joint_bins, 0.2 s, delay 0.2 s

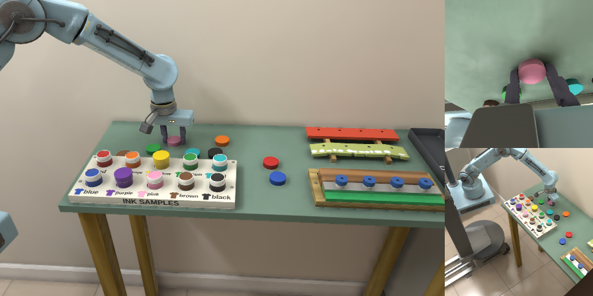R joints 45 43 1 87 -17 58 -64, 479 -400 14, 0 -1 -100, 10 -100 1, 40. Torso joints 455. Base. Camera -274 -748 535, 80 20 -56, 24 -97 0

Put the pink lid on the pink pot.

128 126 128 128 128 130 127 124 128 128 128 128
